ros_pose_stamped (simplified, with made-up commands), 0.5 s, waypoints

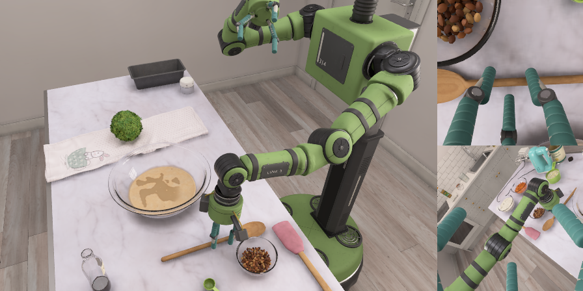R 436 76 454, 44 84 -32, 86 -49 -11, 102. L 649 314 26, 14 8 -99, 87 47 16, 41. Camera 855 798 794, -29 -71 -64, -92 38 0
right_pose: {position: {x: 0.4359, y: 0.0755, z: 0.4538}, orientation: {x: -0.719, y: -0.381, z: -0.479, w: 0.330}}
right_gripper: {position: 0.1019}
left_pose: {position: {x: 0.6489, y: 0.3143, z: 0.0259}, orientation: {x: 0.509, y: 0.857, z: 0.068, w: 0.039}}
left_gripper: {position: 0.0413}

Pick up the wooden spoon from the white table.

right_pose: {position: {x: 0.4358, y: 0.0756, z: 0.4538}, orientation: {x: -0.719, y: -0.381, z: -0.479, w: 0.330}}
left_pose: {position: {x: 0.6497, y: 0.3122, z: 0.0083}, orientation: {x: 0.509, y: 0.857, z: 0.068, w: 0.039}}
